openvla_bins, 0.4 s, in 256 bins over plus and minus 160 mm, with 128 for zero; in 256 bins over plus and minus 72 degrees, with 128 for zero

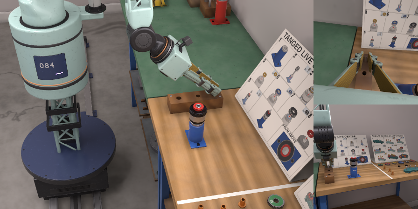R 197 -60 1439, 72 46 51, 14 63 -76, 18. Camera 940, 0 -77 -63

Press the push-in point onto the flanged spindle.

115 113 90 128 132 131 13
